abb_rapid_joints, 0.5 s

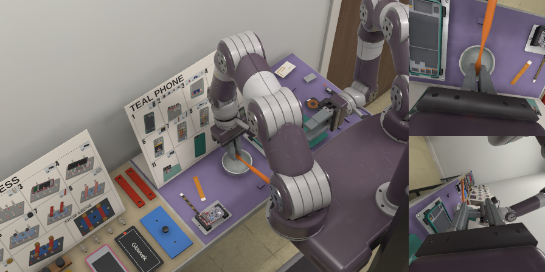R joints 31 56 52 85 -121 -83 79, 272 -93 134, 0 100 -1, 1 1 100, 40. L joints -17 52 20 92 8 30 9, 393 74 52, -23 0 -97, 0 100 0, 12. Torso joints 801. Base. Camera -296 679 1401, 48 -35 -81, -63 -77 -4
T_ROB_R: MoveAbsJ [31.0,56.2,51.9,84.8,-120.5,-83.0,79.4], vmax, fine, tool0;
T_ROB_R: g_MoveTo 39.8;
T_ROB_L: MoveAbsJ [-16.6,51.7,19.5,91.7,7.7,29.9,9.3], vmax, fine, tool0;
T_ROB_L: g_MoveTo 11.7;
Set_torso [800.9];
Set_base [0.0,0.0,0.0];

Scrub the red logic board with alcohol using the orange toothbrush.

T_ROB_L: MoveAbsJ [-16.5,49.5,19.1,92.9,7.3,31.6,9.7], vmax, fine, tool0;
T_ROB_L: g_MoveTo 0.0;
Set_base [0.1,0.0,0.0];
